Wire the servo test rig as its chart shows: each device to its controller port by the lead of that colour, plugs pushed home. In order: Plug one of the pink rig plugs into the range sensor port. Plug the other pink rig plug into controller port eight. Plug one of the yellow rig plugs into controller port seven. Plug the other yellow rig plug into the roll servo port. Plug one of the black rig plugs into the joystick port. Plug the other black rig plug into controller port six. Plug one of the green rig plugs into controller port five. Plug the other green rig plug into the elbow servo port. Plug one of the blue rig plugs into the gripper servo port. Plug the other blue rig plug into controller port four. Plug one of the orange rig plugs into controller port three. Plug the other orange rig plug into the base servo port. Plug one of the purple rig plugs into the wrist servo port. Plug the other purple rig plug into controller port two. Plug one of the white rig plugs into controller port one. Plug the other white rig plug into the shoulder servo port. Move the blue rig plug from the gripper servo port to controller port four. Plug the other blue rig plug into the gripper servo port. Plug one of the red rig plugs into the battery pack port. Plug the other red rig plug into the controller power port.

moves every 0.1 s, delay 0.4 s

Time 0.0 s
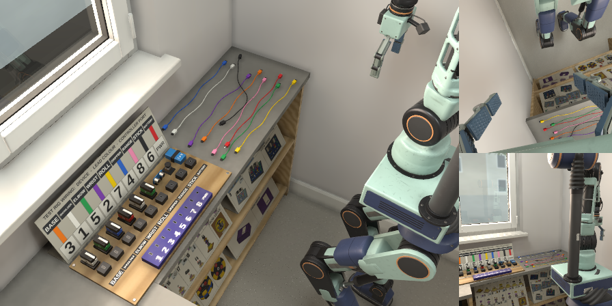C548 R616730549500600500440501420138e626619471

hold
B501501500
B502504500
B504509500
B507514500
B509518500
B511522500
B512525500
B514528500
B515531500
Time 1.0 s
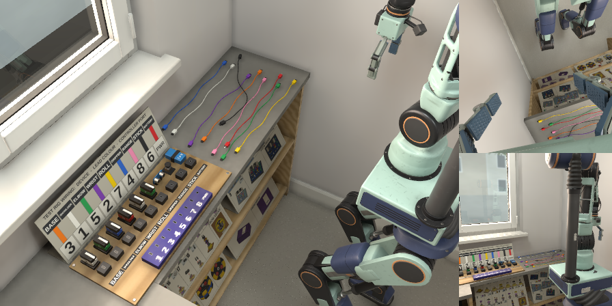C548 R612730547500600500440500420138e623619469

B516534500
B517536500
B518537501
B518537501
B519538500
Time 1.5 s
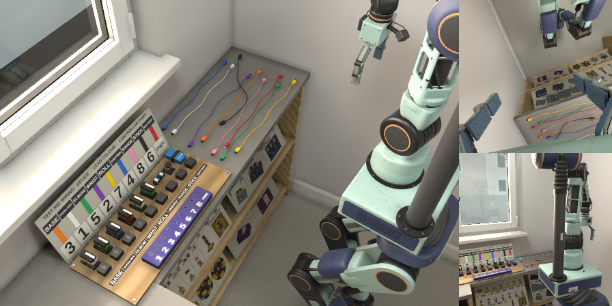C548 R598730540500600500440500420138e609619462

B519538500
B518537500
B517535500
B516533500
B515531500
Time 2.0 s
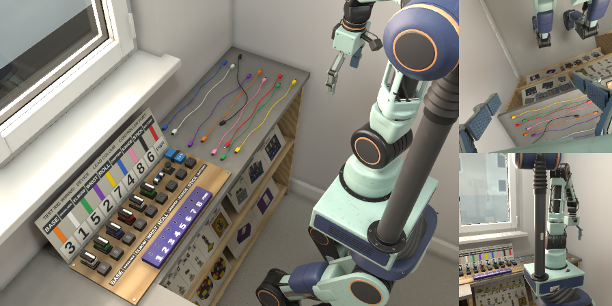C548 R579730530500600500440500420138e589619451

B514528500
B512525500
B510521500
B508516500
B506512500
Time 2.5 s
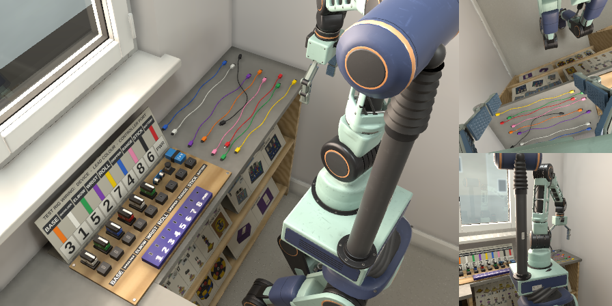C548 R560730520500600501440501420138e570619442

B504508500
hold
hold
hold
hold
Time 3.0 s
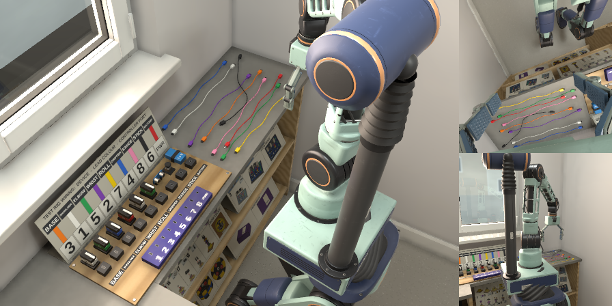C548 R549730514500600501440501420138e560619436

hold
R500501500
R500506500e500506500
R500514500e500514500
R500521500e500520500
R500525500e498521502
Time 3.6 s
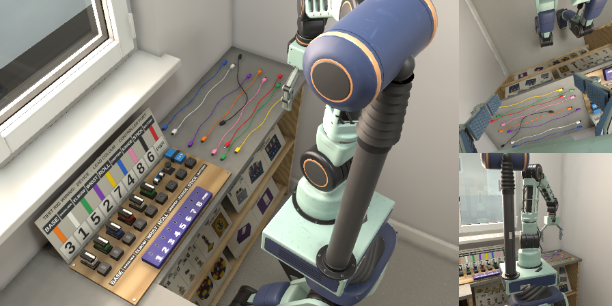C548 R549730514500600500440501420138e559619436

R500525500e498521502
R500521500e500520500
R500519500e501520500
R500520500e500520500
R500519500e500520499
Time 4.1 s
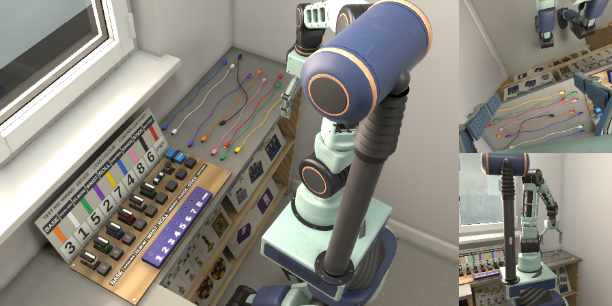C548 R549738514500600500440500420138e558626436

R500520500e500520499
R500517500e502520498
R500510500e503517497
hold
hold
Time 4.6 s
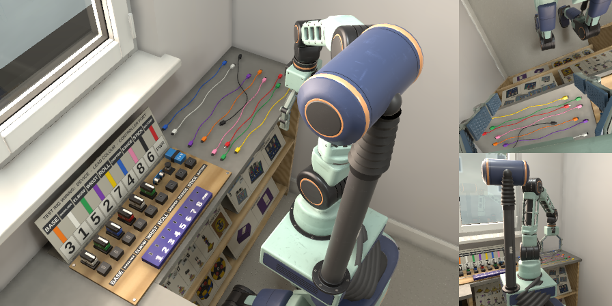C548 R549750514500600500440500420138e558638437

hold
hold
hold
R496503501498503501460
R490505501494508502460
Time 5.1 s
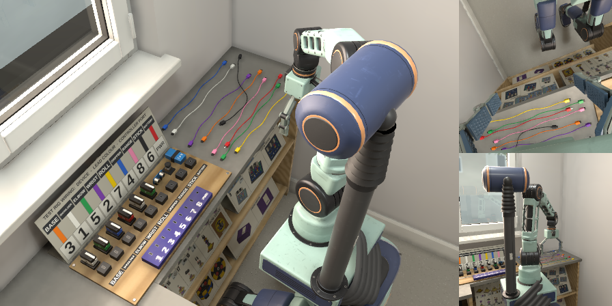C548 R549754514500600501440501420138e559644435

R479507503489515502460
R470507505484521502460
R460506506478526502460
R455504507475530501460
R452502508474530500460
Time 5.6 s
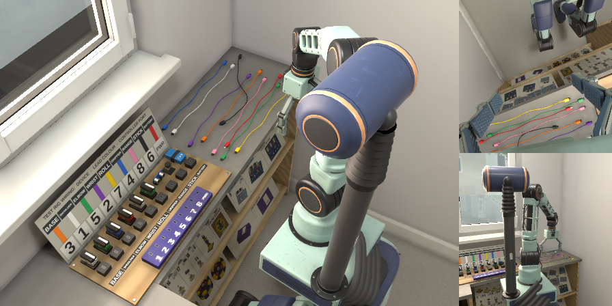C548 R547755514499600496436496423128e556644439

R451502508474530499460
R451507508473529497472
R451514508471528495500
R452522508471525493500
R454529508471523492500
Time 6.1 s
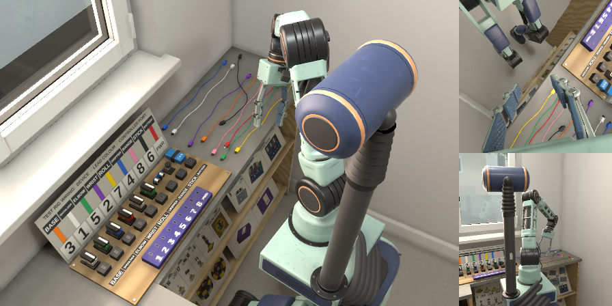C548 R525758518487591461409473469057e535653466

R462534506475518493500
R469537505480514494500e497547533
R478535504487510496500e502537525
R487530503494506498500
R493522501498503499500
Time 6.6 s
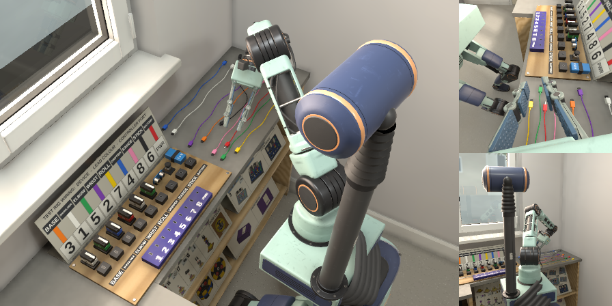C548 R499768522469564430405485528029e520679494

R497514501
R499507501500501500500
R500502500
hold
hold
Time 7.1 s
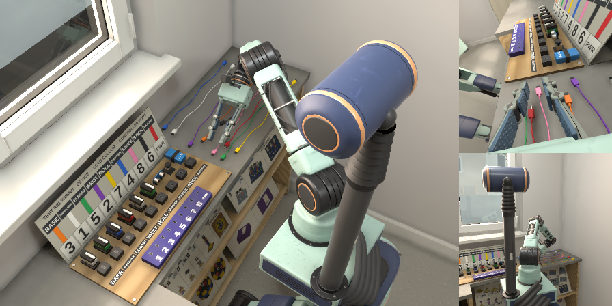C548 R489785523462550422410500544029e518698506

R500501500500500500490
R500502499
R499504498
R499505497
R499505497
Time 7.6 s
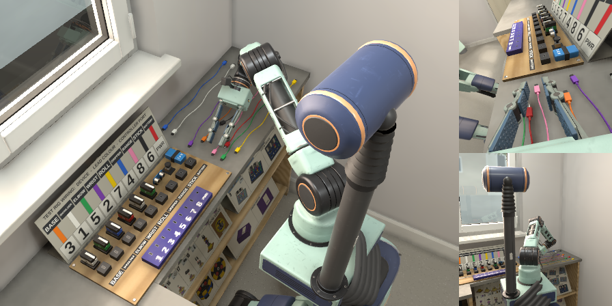C548 R488786523461550422410500545029e519699506

R500505498
R500506499
R500506500
R500505500
R500505500
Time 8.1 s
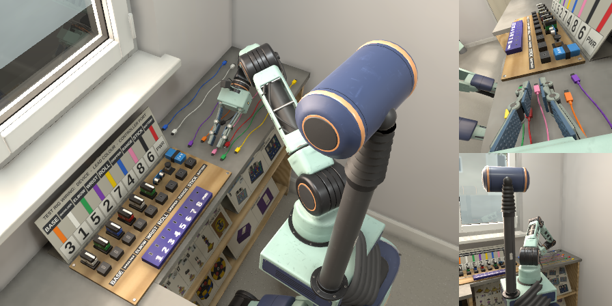C548 R488788522461550422410500545019e518699507

R500505498
R499505498
R499505497
R500500500
hold
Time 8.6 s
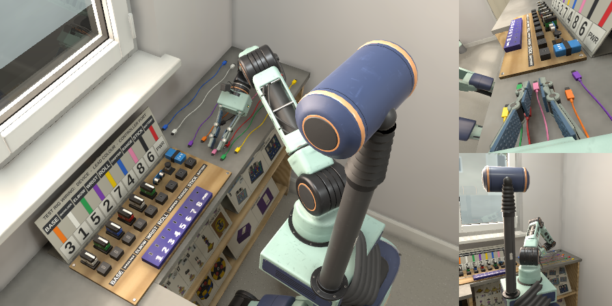C548 R488791522461550422410500545019e518701507

hold
hold
hold
hold
R500500500500500500481
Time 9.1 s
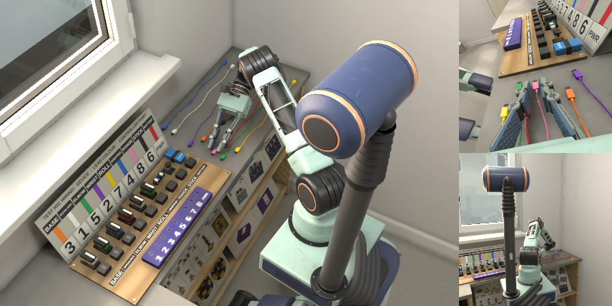C548 R488792522461550422410500545019e518701507

hold
hold
hold
hold
hold
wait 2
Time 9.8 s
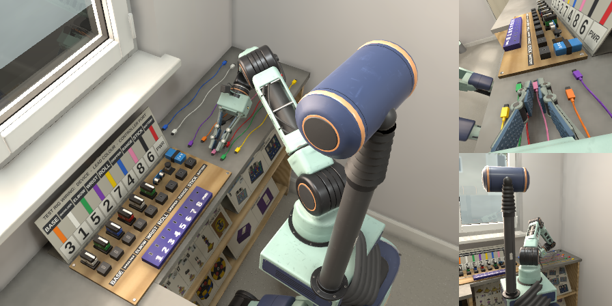C548 R488792522461550422410500545011e518701507

R500496499501500499500
R500490497503500498500
R500481493507500497500
R499473488511500494500
R496465483516499491500
R494460480521499488500
R491459478525500485500
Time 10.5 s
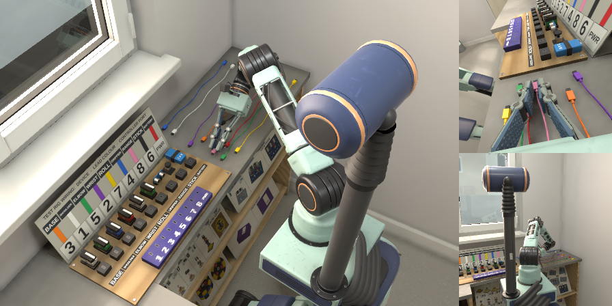C548 R488790521462552423411500545011e517698506

R489460475528500484500
R487466473528499483500
R486473471528500484500
R483482468528501484500
R481489464529500484500
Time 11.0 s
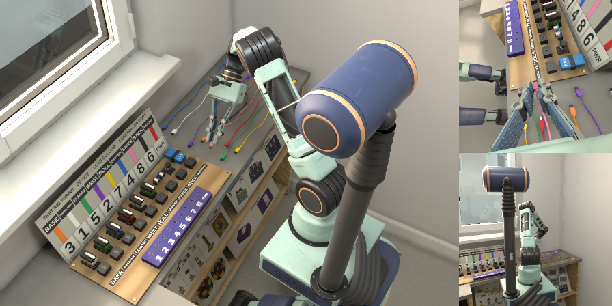C548 R485771512473580446411501546011e516667477

R475497463530500484500
R469502463530501485500
R465510468527501487500e466511471
R466517475522501489500
R470526483516500493500
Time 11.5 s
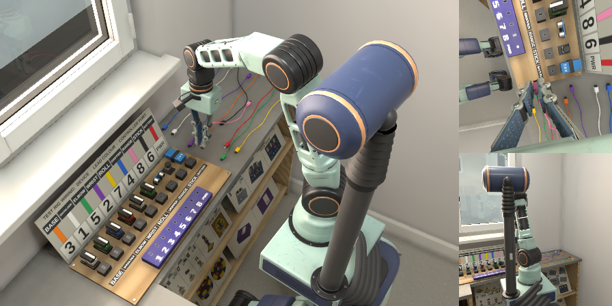C548 R477758495501600496412503548011e530648440

R476533488510500496500
R484533494
R489530496
R494522498
R497513499500500500500
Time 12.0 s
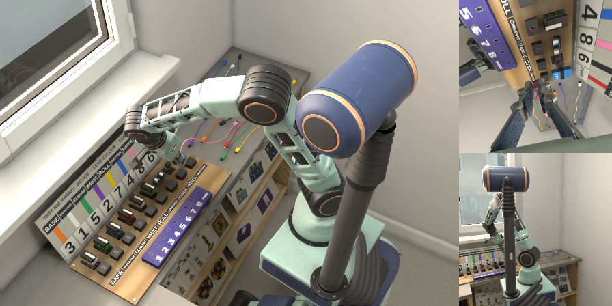C548 R459765479523589540413501549011e513655424

R499506499
hold
hold
hold
R497501498501500501500
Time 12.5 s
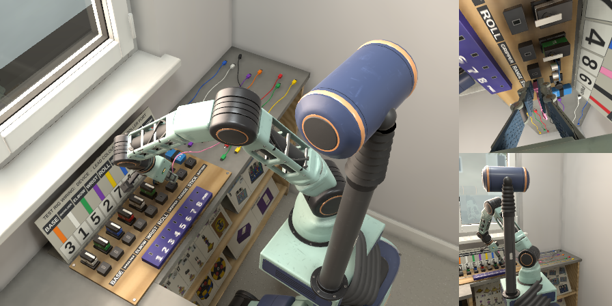C548 R454779477525587543413500550011e501664420

R495502496502499502500
R496504496
R498505499
R500507500
R500508500
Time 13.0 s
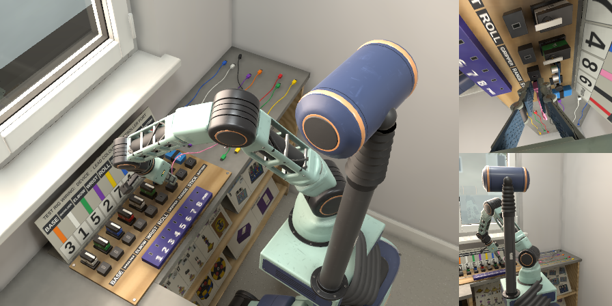C548 R453779477524587544413499549011e500664420

hold
hold
R500505501
hold
hold
